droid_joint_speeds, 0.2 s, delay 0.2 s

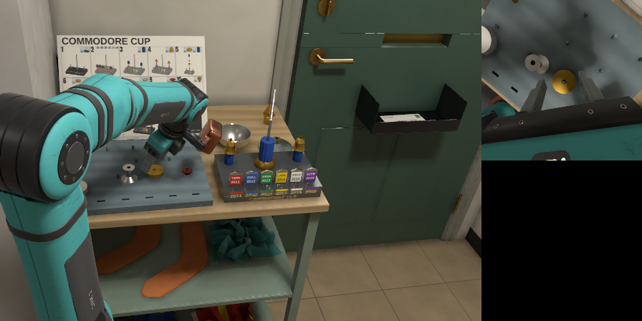R joints 14 -10 124 27 64 88, 546 -26 842, 16 37 -91, 92 -40 0, 60. Camera -502 -244 1590, 82 0 -57, 5 -100 8

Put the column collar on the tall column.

[0.01, 0.04, 0.09, 0.03, -0.11, -0.08, 0.46]
